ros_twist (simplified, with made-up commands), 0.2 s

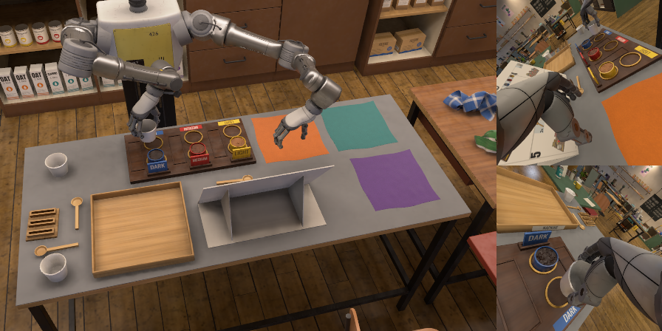R 414 -42 925, 0 -1 -100, 51 -86 0, 61, tips 12 9 134, 25 84 135, 6 89 135, -12 86 131. L 618 456 967, 0 0 -100, -8 100 0, 79, tips 11 -3 134, 25 -98 136, 7 -99 135, -11 -99 132. Base. Camera 1811 -68 2231, -64 20 -74, 26 97 3

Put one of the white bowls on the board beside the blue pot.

right_twist: {linear: {x: -0.004, y: 0.059, z: -0.052}, angular: {x: 0.02, y: -0.01, z: -0.03}}
right_gripper: {position: 0.046}
right_thumb: {thumb_x: 0.000, thumb_y: 0.000, thumb_z: 0.000}
right_index: {index_x: 0.000, index_y: 0.000, index_z: 0.000}
right_middle: {middle_x: 0.000, middle_y: 0.000, middle_z: 0.000}
right_ring: {ring_x: 0.000, ring_y: 0.000, ring_z: 0.000}
left_twist: {linear: {x: 0.000, y: 0.000, z: 0.000}, angular: {x: 0.00, y: 0.00, z: 0.00}}
left_gripper: {position: 0.079}
left_thumb: {thumb_x: 0.000, thumb_y: 0.000, thumb_z: 0.000}
left_index: {index_x: 0.000, index_y: 0.000, index_z: 0.000}
left_middle: {middle_x: 0.000, middle_y: 0.000, middle_z: 0.000}
left_ring: {ring_x: 0.000, ring_y: 0.000, ring_z: 0.000}
cmd_vel: {linear: {x: 0.000, y: 0.000}, angular: {z: 0.00}}
